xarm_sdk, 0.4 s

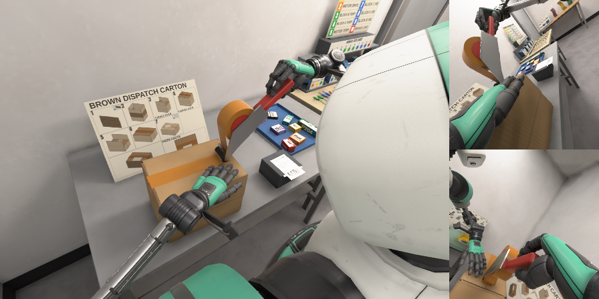R 451 -250 382, 8 71 -70, 14 69 71, 16, tips 15 29 125, 25 59 125, 7 60 125, -10 43 56, -22 41 51. L 357 -10 146, 18 -26 -95, -47 83 -32, 31, tips 55 -104 74, 28 -144 94, 4 -155 100, -18 -145 97, -39 -123 85. Base. Camera 48 226 692, 59 -46 -66, -56 -82 7
right.set_servo_cartesian([451.2, -250.1, 382.5, 134.5, -2.7, 171.1])
right.set_gripper_position(142)
right.move_thumb(15.3, 28.7, 124.6)
right.move_index(25.0, 59.0, 125.3)
right.move_middle(7.3, 60.3, 124.8)
right.move_ring(-9.7, 43.1, 55.6)
right.move_little(-22.3, 41.5, 50.6)
left.set_servo_cartesian([357.1, -9.6, 146.4, -161.6, 1.4, -150.1])
left.set_gripper_position(274)
left.move_thumb(55.2, -103.7, 74.3)
left.move_index(27.7, -144.4, 94.1)
left.move_middle(4.2, -154.9, 99.9)
left.move_ring(-17.8, -145.2, 96.9)
left.move_little(-39.4, -123.0, 84.9)
base.move(0.0, 0.0, 0.0)

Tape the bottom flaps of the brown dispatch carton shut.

right.set_servo_cartesian([448.6, -292.2, 379.9, 129.2, -3.0, 171.2])
right.set_gripper_position(10)
right.move_thumb(21.4, 64.7, 108.6)
right.move_index(21.2, 43.0, 119.1)
right.move_middle(5.8, 47.1, 118.7)
right.move_ring(-10.1, 43.0, 56.0)
right.move_little(-22.1, 41.5, 50.5)
left.set_servo_cartesian([356.5, -8.4, 140.1, -163.7, 0.9, -150.0])
left.set_gripper_position(146)
left.move_thumb(54.9, -103.5, 74.8)
left.move_index(26.2, -143.5, 97.0)
left.move_middle(5.0, -145.3, 110.1)
left.move_ring(-17.0, -140.8, 101.6)
left.move_little(-39.9, -122.8, 85.3)
base.move(0.0, 0.1, 0.0)
